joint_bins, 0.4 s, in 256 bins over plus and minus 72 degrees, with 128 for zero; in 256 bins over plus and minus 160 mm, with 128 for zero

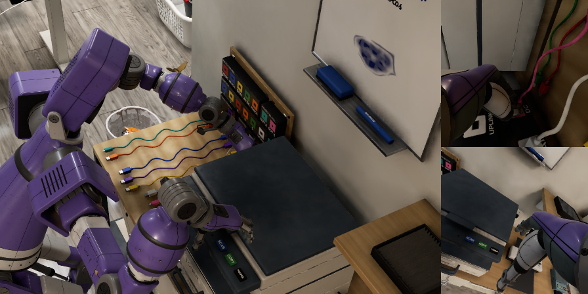R joints 62 87 31 99 -89 115 -172, 339 -481 459, 0 0 -100, 100 0 0, 96, tips 15 -12 123, 21 106 124, 4 106 125, -13 107 122. L joints 112 28 -103 69 101 -16 -74, 707 51 87, 70 1 -71, -1 100 1, 1, tips 17 -34 124, 16 -55 126, 7 -46 63, -10 -43 56. Torso joints 365. Base. Camera -61 -1308 1675, 30 64 -71, 92 -38 4

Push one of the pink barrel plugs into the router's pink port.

128 128 128 128 128 128 128 255 128 128 128 128 128 128 128 128 128 128 128 128 139 126 108 136 72 138 204 0 129 145 135 124 110 137 128 128 128 128 128 128 127 128 128 128
